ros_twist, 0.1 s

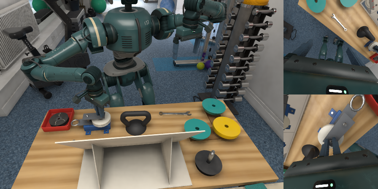R 356 -320 86, 1 0 -100, -90 -44 -1, 12. L 404 103 311, 0 0 -100, 0 -100 0, 110. Base. Camera 935 -423 655, -68 38 -63, 49 87 0

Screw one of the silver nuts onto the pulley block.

right_twist: {linear: {x: 0.000, y: 0.000, z: 0.000}, angular: {x: 0.02, y: 0.02, z: -1.15}}
right_gripper: {position: 0.000}
left_twist: {linear: {x: 0.000, y: 0.000, z: 0.000}, angular: {x: 0.00, y: 0.00, z: 0.00}}
left_gripper: {position: 0.110}
cmd_vel: {linear: {x: 0.000, y: 0.000}, angular: {z: 0.00}}
